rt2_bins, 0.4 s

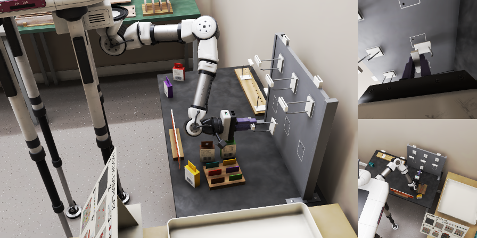R 666 -391 898, 99 -12 -8, -8 1 -100, 15. Base. Camera 173 -1351 1769, 17 76 -62, 97 -26 -5

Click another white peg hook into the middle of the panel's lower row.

0 141 119 129 127 116 124 255 128 128 128
